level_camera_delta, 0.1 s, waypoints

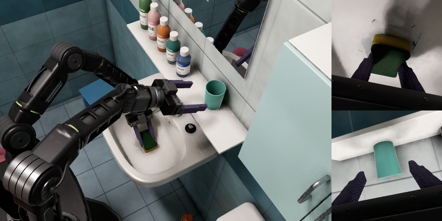R 107 851 665, 83 42 37, -41 0 91, 92. L -70 1300 762, 27 83 -49, 88 0 48, 48. Camera 2028, 1 81 58, 100 -1 0

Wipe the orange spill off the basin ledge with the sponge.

R500504487499500499500 L499481502500500500498
